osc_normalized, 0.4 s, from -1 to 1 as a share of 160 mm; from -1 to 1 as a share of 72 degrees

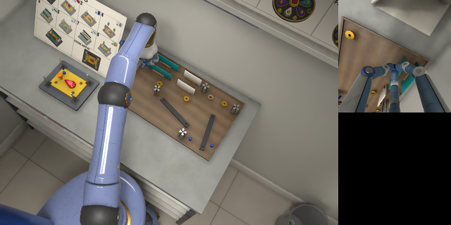R 654 235 943, 1 0 -100, 100 -9 1, 7, tips 0 -11 146, 10 5 146, -10 6 146. Base. Camera 46 -154 2079, 38 15 -91, 52 -85 7

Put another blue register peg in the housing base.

[-0.015, 0.013, 0.282, 0.000, 0.000, 0.000, 1.00, 0.000, 0.000, 0.000, 0.000, 0.000, 0.000, 0.000, 0.000, 0.000, 0.000, 0.000, 0.000]
